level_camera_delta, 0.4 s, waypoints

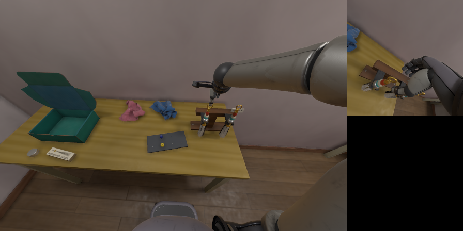R 175 356 402, 0 100 -1, 36 1 93, 45, tips 13 10 105, 18 68 105, 3 68 105, -11 68 103. Base. Camera 693, 0 76 65, 100 0 0

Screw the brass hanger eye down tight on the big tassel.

R500431469500500500499t501501500i501500500m500500500r500500500 B500500500
